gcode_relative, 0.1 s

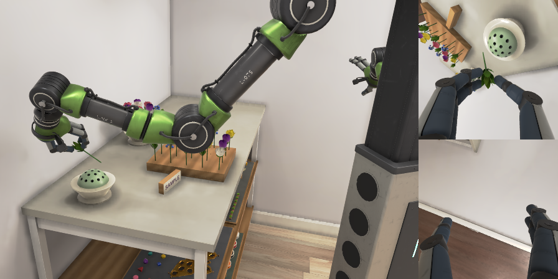R 536 -379 1163, 94 -25 -22, 29 31 90, 126, tips 0 -75 146, 12 74 147, -12 74 147. L 360 737 1045, 56 -42 -72, 4 88 -48, 19, tips 0 19 145, 12 -18 147, -12 -17 146. Base. Camera -649 676 1471, 87 -30 -39, -31 -95 3

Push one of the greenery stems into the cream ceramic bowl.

T1 G91 G1 X0.0 Y0.3 Z0.1
T2 G91 G1 X-5.8 Y15.3 Z-6.2 A-1.3 B0.2 C1.9 S4.7
